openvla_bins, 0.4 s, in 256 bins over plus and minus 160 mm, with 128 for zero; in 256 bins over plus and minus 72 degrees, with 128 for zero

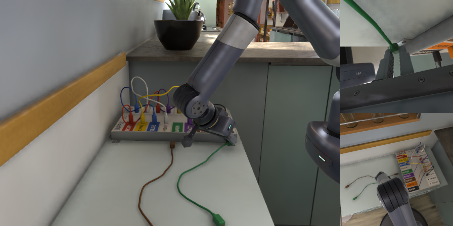R 173 75 969, 55 47 69, -69 -21 69, 14. Base. Camera 383, 0 -96 -29

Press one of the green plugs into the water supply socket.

118 100 117 145 135 159 0 128 128 128
